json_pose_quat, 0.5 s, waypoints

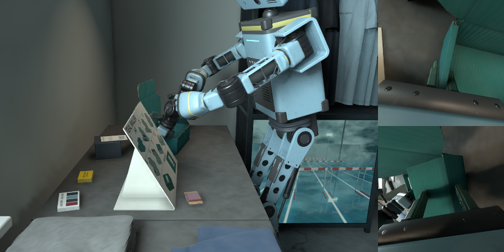R 480 -160 101, 49 48 -73, -30 -69 -66, 62. L 587 62 25, 40 -18 -90, -39 -92 0, 9. Base. Camera 703 1601 540, -17 -95 -26, -99 17 1
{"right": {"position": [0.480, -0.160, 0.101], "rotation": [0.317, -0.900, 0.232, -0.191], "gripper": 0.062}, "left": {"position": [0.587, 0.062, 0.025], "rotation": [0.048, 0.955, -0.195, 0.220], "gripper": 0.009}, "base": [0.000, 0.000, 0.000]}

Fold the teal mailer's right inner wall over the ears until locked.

{"right": {"position": [0.484, -0.154, 0.089], "rotation": [0.182, -0.933, 0.231, -0.207], "gripper": 0.059}, "left": {"position": [0.584, 0.062, 0.018], "rotation": [0.047, 0.955, -0.191, 0.220], "gripper": 0.004}}
